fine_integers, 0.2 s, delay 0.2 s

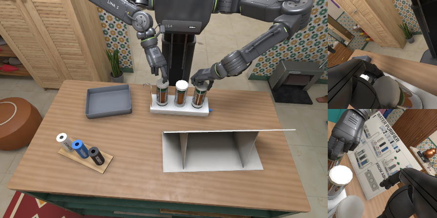R 451 -83 248, 0 0 -100, 82 57 0, 72, tips 12 -4 104, 19 79 107, 6 83 106, -8 33 56, -18 33 50. L 428 103 172, 0 2 -100, 46 89 2, 49, tips 11 -8 104, 20 -69 105, 5 -70 105, -8 -34 51, -18 -33 46. Base. Camera 1016 -36 775, -59 -3 -80, -7 100 2
45067,-8285,24849,-14536,-27835,-23,7222,1240,-374,10441,1944,7921,10712,569,8296,10563,-825,3335,5568,-1808,3267,5016,42800,10331,17249,-7420,-30494,-290,4933,1098,-763,10436,2009,-6934,10538,527,-6978,10524,-787,-3409,5118,-1781,-3330,4608,0,0,0

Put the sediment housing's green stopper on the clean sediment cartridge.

45046,-8337,24854,-14542,-27836,-22,7257,1228,-379,10438,2017,8293,10560,568,8278,10564,-827,3337,5570,-1753,3248,4961,42779,10328,17530,6195,-30776,-66,3480,1496,-4030,9663,1823,-5224,10264,506,-5288,10089,-839,-3411,4948,-1778,-3380,4428,0,2,2
